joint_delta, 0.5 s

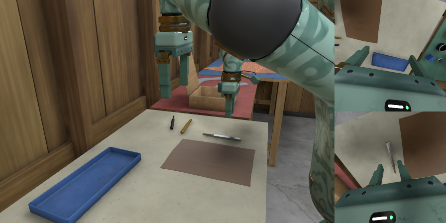R joints 115 45 -95 126 -116 107 -133, 424 -163 110, -1 -1 -100, 2 100 -1, 40. L joints 139 39 -99 95 162 -125 101, 501 191 287, 0 0 -100, 0 100 0, 110. Torso joints 207. Base. Camera 303 711 423, 37 -87 -34, -92 -38 -2

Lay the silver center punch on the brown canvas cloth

R460489477481463461512500 B500500500
